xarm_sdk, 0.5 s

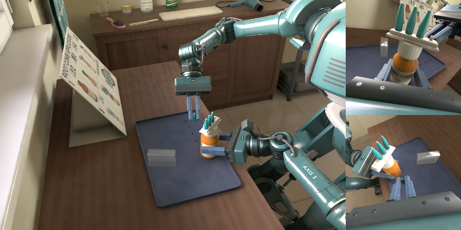R 467 -61 102, 8 71 -70, 99 -11 1, 11. L 438 13 50, 84 -48 -25, -50 -87 0, 52. Base. Camera 608 638 637, -9 -80 -59, -99 14 -4
right.set_servo_cartesian([466.7, -61.5, 102.2, 179.2, -45.6, 84.5])
right.set_gripper_position(84)
left.set_servo_cartesian([438.1, 13.2, 50.3, -179.6, -75.6, -30.4])
left.set_gripper_position(402)
base.move(0.0, 0.0, 0.0)

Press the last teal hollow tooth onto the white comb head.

right.set_servo_cartesian([439.2, -36.8, 159.9, 179.6, -46.1, 62.8])
right.set_gripper_position(0)
left.set_servo_cartesian([438.5, 14.4, 46.1, -179.5, -75.0, -30.3])
left.set_gripper_position(364)
